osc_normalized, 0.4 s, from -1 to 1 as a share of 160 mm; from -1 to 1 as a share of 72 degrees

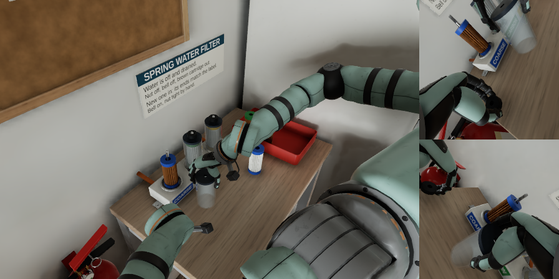R 432 154 86, 0 1 -100, 81 59 0, 50, tips 13 6 105, 18 69 105, 3 69 105. L 368 303 38, 0 0 -100, -99 14 0, 21, tips 13 -22 104, 19 -56 105, 3 -55 104. Base. Camera -13 420 670, 65 -42 -64, -55 -84 -1

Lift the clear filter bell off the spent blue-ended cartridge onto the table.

[-0.002, 0.001, -0.002, 0.000, -0.007, 0.007, 0.11, -0.002, -0.081, 0.024, -0.002, 0.052, 0.011, -0.002, 0.035, 0.006, 0.000, 0.000, 0.000, 0.000, 0.000, 0.000, 0.86, 0.000, 0.000, 0.000, 0.000, 0.000, 0.000, 0.000, 0.000, 0.000, 0.000, 0.000, 0.000]
